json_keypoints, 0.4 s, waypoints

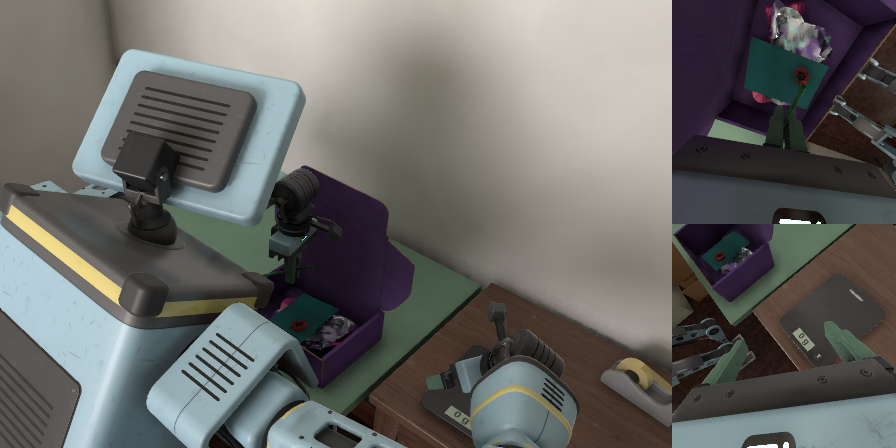R 437 -388 186, 31 56 -77, 88 -48 0, 107. L 465 39 144, -1 2 -100, -98 -20 0, 4. Base. Camera -308 -692 1000, 65 52 -56, 65 -76 5
{"right": {"points": [399.6, -455.3, 278.1, 380.8, -357.8, 185.3, 492.6, -419.1, 185.9]}, "left": {"points": [465.9, 35.9, 264.4, 453.1, 36.4, 144.4, 476.9, 41.3, 144.4]}, "base": [0.0, 0.0, 0.000]}

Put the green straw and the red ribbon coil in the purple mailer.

{"right": {"points": [399.2, -455.7, 277.5, 380.5, -358.1, 184.8, 492.3, -419.4, 185.4]}, "left": {"points": [482.8, -23.0, 218.8, 465.0, -5.5, 100.7, 491.7, -1.5, 100.3]}, "base": [0.0, 0.1, 0.000]}
